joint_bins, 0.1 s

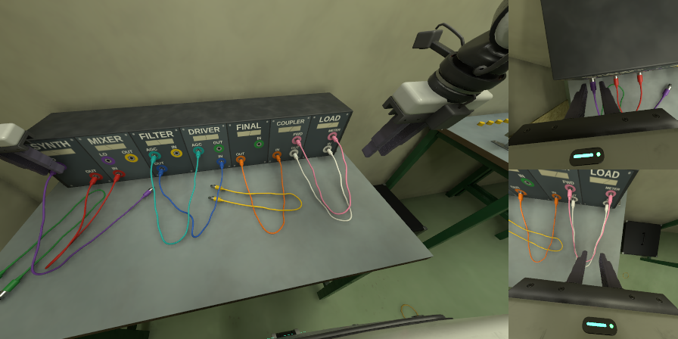R joints 106 74 -81 118 -86 98 -136, 428 -344 216, 29 0 -96, 0 -100 0, 30. L joints 108 60 -114 58 102 -70 -1, 587 545 112, 30 1 -96, 5 -100 0, 30. Torso joints 359. Base. Head -8 45. Camera 150 -11 471, 70 -9 -71, -13 -99 0

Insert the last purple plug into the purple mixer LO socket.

128 128 128 128 128 128 128 60 136 129 116 131 133 131 129 60 128 128 128 128 128 128
